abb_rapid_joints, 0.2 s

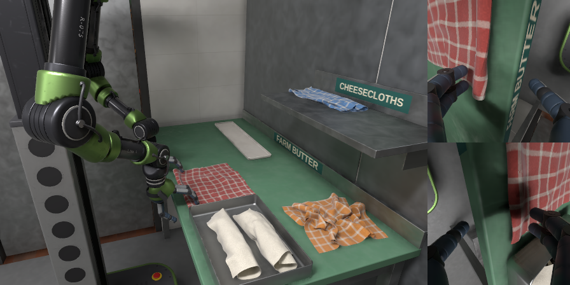R joints -47 -29 90 1 -63 46, 255 -122 797, 62 0 -79, 79 0 62, 83, tips 0 -50 146, 12 50 147, -12 49 147. L joints -48 -28 90 2 -63 47, 255 118 796, 62 0 -79, -79 0 -62, 84, tips 0 51 146, 12 -50 147, -12 -49 147. Torso joints 818. Base. Camera 102 -948 1393, 28 88 -39, 95 -31 -1
T_ROB_R: MoveAbsJ [-46.8,-28.6,90.1,1.5,-62.9,45.9], vmax, fine, tool0;
T_ROB_R: g_MoveTo 82.9;
T_ROB_R: Set_thumb [0.0,-50.5,145.8];
T_ROB_R: Set_index [11.5,49.9,147.1];
T_ROB_R: Set_middle [-11.5,49.1,147.0];
T_ROB_L: MoveAbsJ [-47.9,-28.2,89.8,1.6,-63.0,47.5], vmax, fine, tool0;
T_ROB_L: g_MoveTo 83.8;
T_ROB_L: Set_thumb [0.0,51.3,145.9];
T_ROB_L: Set_index [11.5,-49.9,147.2];
T_ROB_L: Set_middle [-11.5,-49.3,146.8];
Set_torso [817.8];
Set_base [0.0,0.0,0.0];

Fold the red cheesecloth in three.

T_ROB_R: MoveAbsJ [-46.3,-27.6,87.2,1.7,-61.0,45.2], vmax, fine, tool0;
T_ROB_R: g_MoveTo 83.3;
T_ROB_R: Set_thumb [0.0,-50.5,145.7];
T_ROB_R: Set_index [11.5,50.4,147.1];
T_ROB_R: Set_middle [-11.5,49.5,147.0];
T_ROB_L: MoveAbsJ [-47.5,-27.1,86.8,1.8,-61.1,46.8], vmax, fine, tool0;
T_ROB_L: g_MoveTo 84.5;
T_ROB_L: Set_thumb [0.0,51.6,145.9];
T_ROB_L: Set_index [11.5,-50.3,147.2];
T_ROB_L: Set_middle [-11.5,-49.1,146.8];
